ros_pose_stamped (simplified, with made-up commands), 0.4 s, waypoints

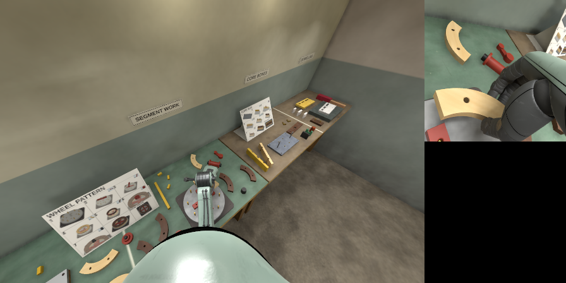R 558 -54 101, 0 0 -100, 92 -38 0, 30, tips 20 32 148, 31 81 150, 8 81 149, -14 51 67. Base. Head -9 45. Camera 110 -12 896, 70 -11 -71, -15 -99 0
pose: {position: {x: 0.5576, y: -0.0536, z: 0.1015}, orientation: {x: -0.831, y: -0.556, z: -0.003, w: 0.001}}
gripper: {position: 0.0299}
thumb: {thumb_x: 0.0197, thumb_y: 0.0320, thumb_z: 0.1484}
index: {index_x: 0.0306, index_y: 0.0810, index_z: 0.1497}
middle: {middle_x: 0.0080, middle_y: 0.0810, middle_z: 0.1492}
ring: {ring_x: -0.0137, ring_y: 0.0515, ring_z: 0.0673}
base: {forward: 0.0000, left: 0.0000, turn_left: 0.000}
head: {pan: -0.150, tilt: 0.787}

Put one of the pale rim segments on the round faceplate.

pose: {position: {x: 0.5578, y: -0.0534, z: 0.0982}, orientation: {x: -0.832, y: -0.555, z: -0.003, w: 0.000}}
gripper: {position: 0.0149}
thumb: {thumb_x: 0.0246, thumb_y: 0.0723, thumb_z: 0.1315}
index: {index_x: 0.0280, index_y: 0.0589, index_z: 0.1427}
middle: {middle_x: 0.0071, middle_y: 0.0610, middle_z: 0.1405}
ring: {ring_x: -0.0137, ring_y: 0.0515, ring_z: 0.0672}
base: {forward: 0.0001, left: 0.0000, turn_left: 0.000}
